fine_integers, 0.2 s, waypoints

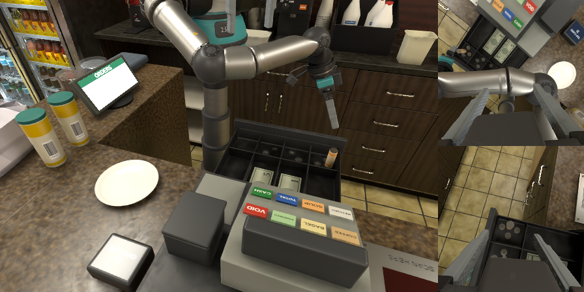R 395 201 212, 26 33 -91, 80 -60 1, 80. L 333 -64 483, 0 0 -100, 0 -100 0, 80. Camera 831 -370 628, -70 32 -64, 43 90 -1
39467,20083,21242,-25950,-13095,-5723,7952,33341,-6438,48256,31407,25,13,8000

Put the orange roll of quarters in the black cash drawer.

done
